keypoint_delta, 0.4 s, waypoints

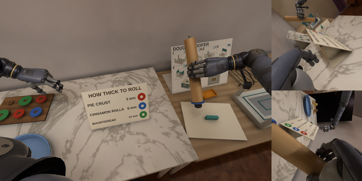R 275 427 464, -50 66 56, -84 -20 -51, 41, tips 16 17 124, 21 74 125, 4 73 125, -12 74 121, -27 71 109. L -393 475 394, 24 97 6, -97 24 -5, 72, tips 15 -3 124, 24 -90 125, 6 -90 125, -10 -40 66, -22 -39 59. Base. Camera 659, 0 77 64, 100 0 0

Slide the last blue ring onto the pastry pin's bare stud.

R502509490484456524526507519t500544483i499478494m501487495r501494498l500498501 L425541497483492447447521538t501499500i500500500m500500500r500499499l500500500 B500500499
